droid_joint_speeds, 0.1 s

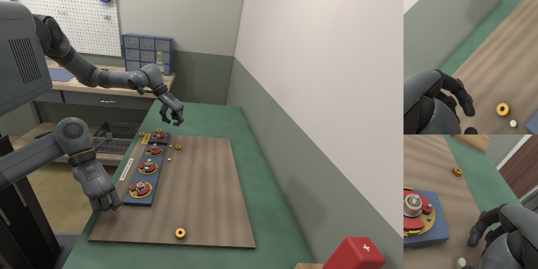R joints -14 16 -53 123 -40 -104 89, 349 -124 32, 2 -2 -100, 67 -74 3, 13, tips 18 26 108, 26 67 109, 6 44 75, -13 40 66. L joints -1 50 -17 128 34 -68 24, 500 246 108, 0 0 -100, -96 29 0, 5, tips 17 -31 107, 25 -62 109, 6 -43 74, -13 -40 67. Torso joints 744. Base. Camera 558 -513 512, 8 86 -51, 99 -4 10

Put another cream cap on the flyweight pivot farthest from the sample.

[-0.03, 0.00, 0.00, -0.14, 0.01, 0.12, 0.10, 0.90, -0.002, 0.044, 0.003, 0.006, -0.052, 0.007, 0.000, 0.000, 0.000, 0.000, 0.000, 0.000, 0.01, 0.00, 0.00, 0.00, 0.00, 0.00, 0.00, 0.95, 0.000, 0.000, 0.000, 0.000, 0.000, 0.000, 0.000, 0.000, 0.000, 0.000, 0.000, 0.000, 0.000, 0.000, 0.000, 0.00]
